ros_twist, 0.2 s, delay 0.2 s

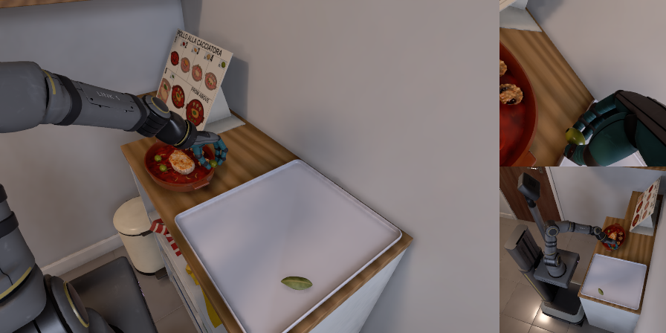R 435 256 94, 12 -6 -99, 99 10 11, 16, tips 12 26 104, 18 54 105, 3 54 105. Base. Camera 201 -261 524, 44 65 -62, 83 -56 -1

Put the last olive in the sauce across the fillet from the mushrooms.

twist: {linear: {x: -0.162, y: 0.130, z: 0.009}, angular: {x: 0.09, y: 0.02, z: -0.13}}
gripper: {position: 0.012}
thumb: {thumb_x: 0.000, thumb_y: 0.000, thumb_z: 0.000}
index: {index_x: 0.000, index_y: 0.000, index_z: 0.000}
middle: {middle_x: 0.000, middle_y: 0.000, middle_z: 0.000}
cmd_vel: {linear: {x: 0.000, y: 0.000}, angular: {z: 0.00}}
